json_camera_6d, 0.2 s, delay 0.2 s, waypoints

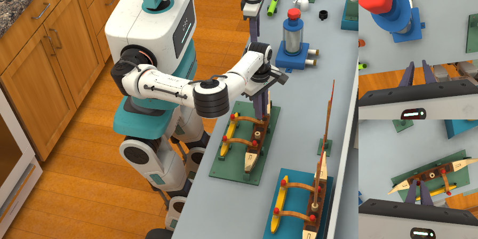R 271 -22 1733, 13 68 72, -75 55 -38, 13. L 287 -314 1976, 14 68 72, -32 72 -62, 28. Base. Camera 1368, -14 -68 -72
{"right": {"position": [0.271, -0.022, 1.733], "rotation": [0.653, 0.487, -0.580, -0.745, 0.549, -0.378], "gripper": 0.013}, "left": {"position": [0.287, -0.314, 1.976], "rotation": [0.936, 0.148, -0.318, -0.323, 0.717, -0.617], "gripper": 0.028}, "base": [0.000, 0.000, 0.000]}

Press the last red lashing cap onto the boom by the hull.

{"right": {"position": [0.272, -0.015, 1.741], "rotation": [0.650, 0.489, -0.582, -0.748, 0.549, -0.374], "gripper": 0.000}, "left": {"position": [0.286, -0.314, 1.976], "rotation": [0.938, 0.150, -0.313, -0.321, 0.719, -0.617], "gripper": 0.028}, "base": [0.000, 0.000, 0.000]}
